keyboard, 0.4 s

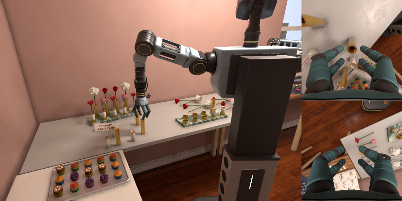R 866 306 1308, 0 100 0, -100 0 3, 32, tips 19 -24 131, 19 24 131, -19 24 131, -19 -24 131. L -72 502 1054, 0 100 0, 78 0 -62, 37, tips 18 27 131, 19 -26 131, -19 -27 131, -19 26 131. Base. Camera 1442, -1 35 94, 100 3 0

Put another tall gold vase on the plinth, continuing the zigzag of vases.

L> d3 f17 w2 x10 thumb 0 -6 0 index 0 5 0 middle 0 5 0 ring 0 -5 0
